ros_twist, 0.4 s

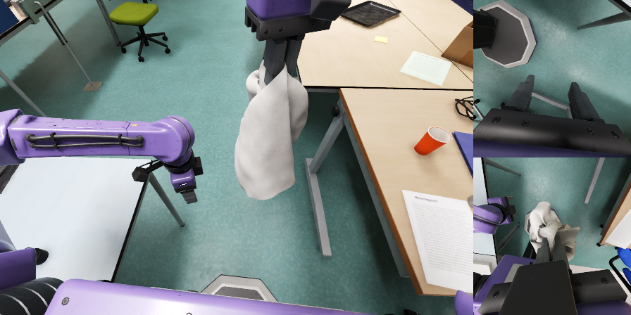R 415 -26 492, 0 0 -100, 42 -91 0, 9. L 376 161 166, 0 0 -100, 94 33 0, 61. Base. Head 6 54. Camera 123 7 684, 58 6 -81, 10 -100 0

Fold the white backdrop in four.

right_twist: {linear: {x: 0.000, y: 0.000, z: 0.000}, angular: {x: 0.00, y: 0.00, z: 0.00}}
right_gripper: {position: 0.005}
left_twist: {linear: {x: 0.000, y: 0.000, z: 0.000}, angular: {x: 0.00, y: 0.00, z: 0.00}}
left_gripper: {position: 0.061}
cmd_vel: {linear: {x: 0.325, y: 0.000}, angular: {z: 0.002}}
head: {pan: 0.00, tilt: 0.00}
